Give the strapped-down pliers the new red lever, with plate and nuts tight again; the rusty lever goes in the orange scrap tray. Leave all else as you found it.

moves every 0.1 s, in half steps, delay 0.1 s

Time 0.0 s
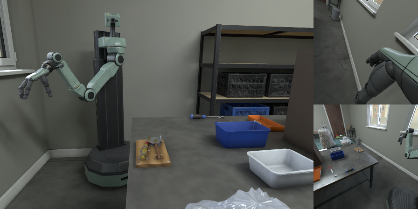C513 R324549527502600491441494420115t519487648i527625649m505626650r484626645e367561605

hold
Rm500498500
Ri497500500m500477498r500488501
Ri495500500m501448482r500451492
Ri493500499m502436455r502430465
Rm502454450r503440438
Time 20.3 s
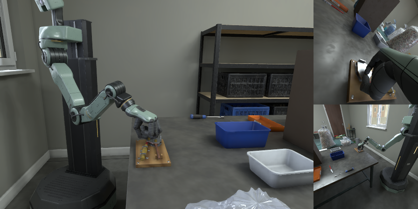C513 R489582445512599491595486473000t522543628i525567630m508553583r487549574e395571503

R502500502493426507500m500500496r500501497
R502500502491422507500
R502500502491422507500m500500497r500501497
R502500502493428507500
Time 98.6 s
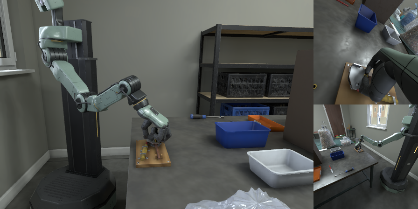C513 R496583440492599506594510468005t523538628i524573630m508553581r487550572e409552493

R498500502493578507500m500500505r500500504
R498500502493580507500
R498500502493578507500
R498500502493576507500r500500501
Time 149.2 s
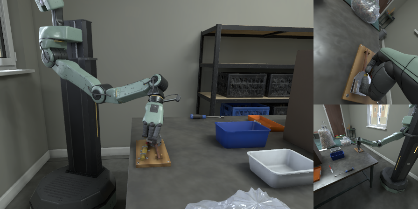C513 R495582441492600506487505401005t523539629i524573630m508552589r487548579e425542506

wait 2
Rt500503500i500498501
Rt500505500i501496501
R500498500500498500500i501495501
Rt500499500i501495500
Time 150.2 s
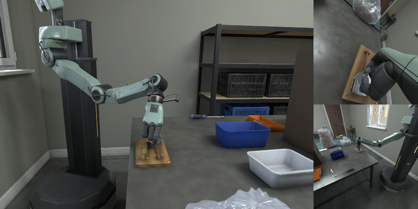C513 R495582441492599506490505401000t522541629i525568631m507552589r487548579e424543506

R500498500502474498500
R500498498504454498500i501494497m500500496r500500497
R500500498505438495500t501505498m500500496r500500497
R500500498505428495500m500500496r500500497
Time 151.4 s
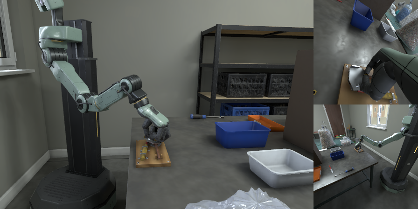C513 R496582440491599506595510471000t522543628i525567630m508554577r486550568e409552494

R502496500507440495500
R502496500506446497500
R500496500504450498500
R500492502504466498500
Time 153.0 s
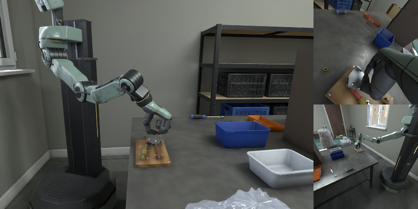C513 R498575443493600506597505524000t522543628i525567630m508555576r486552568e412536484

R526500579493512495500
R531512587493514493500
R526532579495514495500
R520546562498510496500
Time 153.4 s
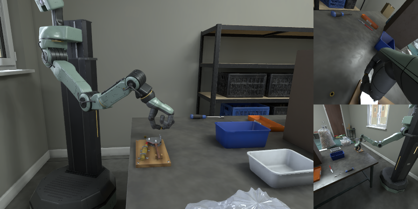C513 R503576459498600502599502516000t522543628i525567630m508555576r486552568e412551496

R513552539498506496500
R506550519500504498500
R503540508
R500526502
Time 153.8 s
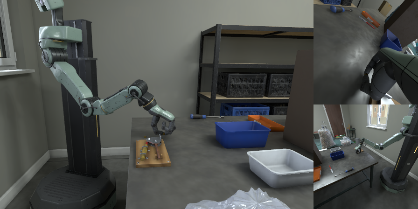C513 R506588468500600500600500509000t522543628i525567630m508555576r486552568e410560504

R500514500
R500506500
R500502500
hold
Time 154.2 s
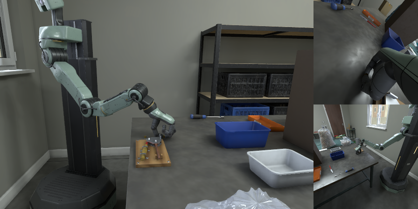C513 R507591468500600500600500510000t522543628i525567630m508555576r486552568e409561505

hold
Rt501503499i501497499
Rt500501500i500499500
Rt500499500i500501500
hold
Rt500499500i500501500
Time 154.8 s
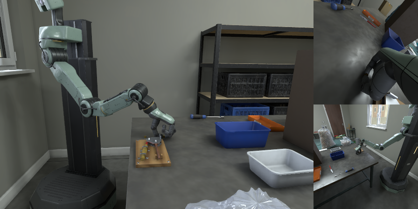C513 R507591468500600500600500510001t522542629i525568631m508555576r486552568e409561505

Rt500499500i500501500
Rt500495500i499505500
Ri499506500
hold
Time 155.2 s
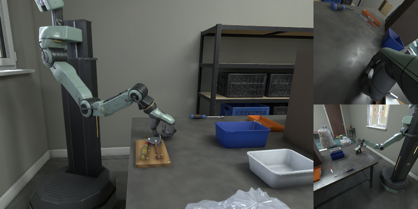C513 R507591468500600500600500510005t522539629i524571630m508555576r486552568e409561505

Rt500501500i499503500
hold
R500496500i500501500
R500488500498500500500
R498478498496500498500m500499504r500498503
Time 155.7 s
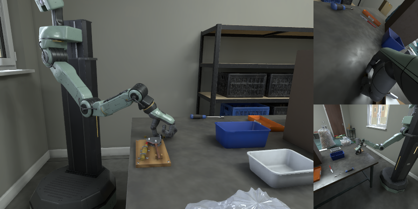C513 R507590468500600500600500510007t522538629i524575630m508555576r486552568e409561505

R497472494492500497500m500498508r500499506
R497468490486500498500m500498509r500499506
R494466485475502495500m500499508r500499507
R491468477465502492500m500500505r500498505
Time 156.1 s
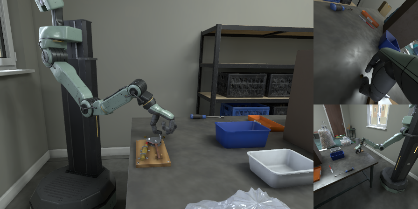C513 R506585467501600493600499510006t522539629i524575630m508552583r486551573e409561506

R490474471459502491500m500500504r500498505
R490480467455504491500t500499500i500499500
R490484465450504490500
R490484465448502490500
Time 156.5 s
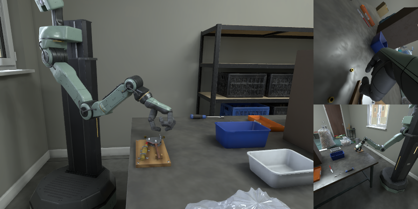C513 R504578459508593464600495508006t522539629i524575630m508552589r487548579e406567511

R490488467451502492500
R490498471457504491500
R493508477467502492500
R496516484475500495500
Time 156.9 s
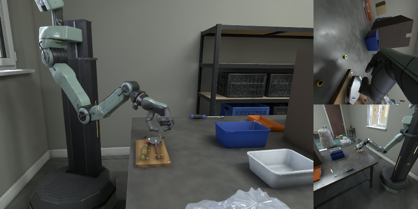C513 R502575450513574434599490509006t522538629i524574630m508552589r487548580e399575518

R497518490484502498500
R498522496
R500518498498500498500
R500512498
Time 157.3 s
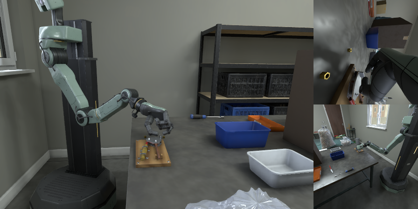C513 R502579448514564425599489509006t522538629i524574630m508552589r487548580e395579521

R500506500
hold
R500502500
hold
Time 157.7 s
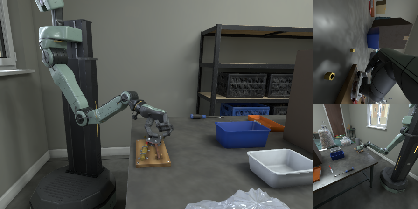C513 R502580447515564424599488509006t522538629i524574630m508552589r487548580e395580521

hold
Rt500503500i500497500
Rt500505500i500496500
Ri500495500
Rt500503500i500495500
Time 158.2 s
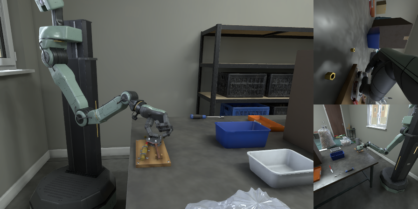C513 R502580447514564425599489509003t522540629i524572630m508552589r487548580e395580521

Rt500503500i500495500
Ri500495500
Rt500503500i500495500
Rt500504500i500496500
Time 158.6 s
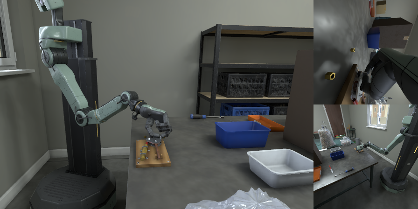C513 R502580447514564425599489509000t522544629i525567631m508552589r487548580e395580521

Rt501501499i501499499
Rt501505496i501495496m500500497r500500498
Rt502509494i502491494m500499496r500500496
Rt502511494i502490494
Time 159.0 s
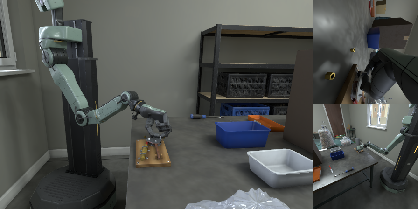C513 R502580447514564425599489509000t522545628i525564630m508552589r487548579e395580521

R500498502m500500496r500500496
R500496502m500500496r500500497
R500490502i501490494m500500496r500500497
R498484502m500500496r500501497
